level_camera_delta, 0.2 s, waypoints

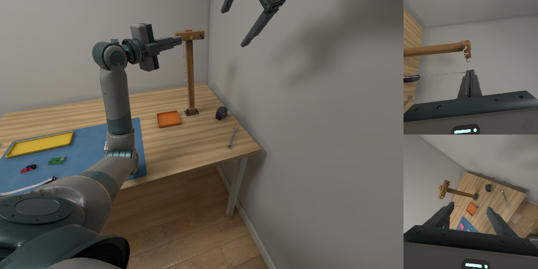R 97 81 560, -21 73 65, 51 65 -56, 100. L -89 150 694, 63 1 77, -3 -100 4, 1. Camera 582, 0 66 75, 100 0 0

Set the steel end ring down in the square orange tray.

R500500500 L474497514484495493499
